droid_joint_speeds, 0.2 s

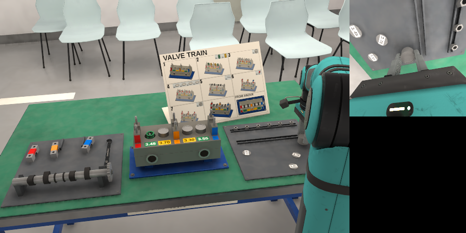R joints 18 5 109 0 66 66, 651 -195 820, 0 0 -100, 99 11 0, 34. Camera -269 224 1500, 85 3 -53, 0 -100 -5

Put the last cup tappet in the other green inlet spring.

[-0.13, -0.15, -0.18, 0.00, 0.33, 0.13, 1.00]
